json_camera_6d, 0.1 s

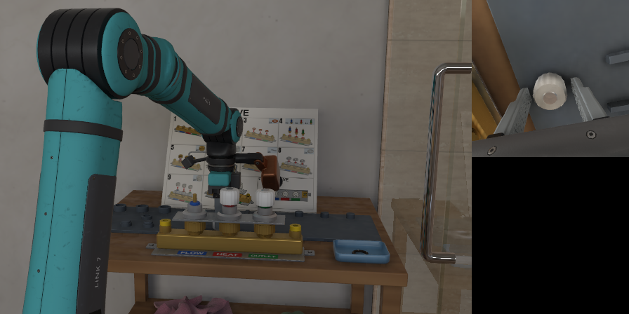R -35 147 1319, -1 98 18, 10 -18 98, 55. Camera 421, 1 -98 -19
{"arm": {"position": [-0.035, 0.147, 1.319], "rotation": [-0.994, -0.027, 0.101, 0.104, -0.180, 0.978], "gripper": 0.055}}

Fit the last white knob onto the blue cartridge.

{"arm": {"position": [-0.035, 0.152, 1.320], "rotation": [-0.994, -0.027, 0.101, 0.105, -0.181, 0.978], "gripper": 0.055}}
